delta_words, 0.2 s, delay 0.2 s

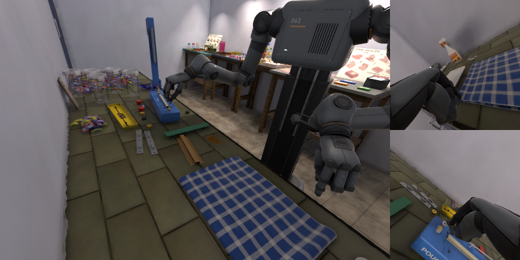R -104 293 791, -32 94 -11, -84 -34 -42, 0, tips 17 41 123, 24 57 125, 6 51 124, -14 42 56. L 318 324 292, -10 94 -32, 31 34 89, 0, tips 24 -44 81, 24 -47 124, 6 -44 75, -13 -41 67. Base. Camera 395, 2 50 87, 100 -4 0

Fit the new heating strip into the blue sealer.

R left 7 down 1 cw 4 tipleft 1t501511496i499490496m500494498r500501500 L away 1t500500500i500501500m500500501r500500500 B500500500
